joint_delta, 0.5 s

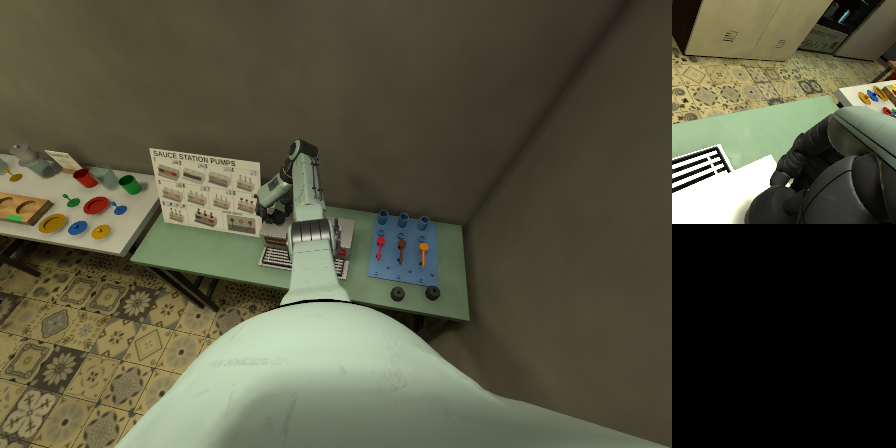R joints 0 46 42 36 -95 -101, 695 112 152, 1 0 -100, -20 98 -1, 39, tips 20 27 149, 31 85 150, 8 85 150, -13 52 68. Torso joints 736. Base. Head -8 56. Camera 101 -10 945, 55 -8 -83, -14 -99 0

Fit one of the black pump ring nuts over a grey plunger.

R500505476499516489485t501514497i499493499m500494498r500500500 B500500500
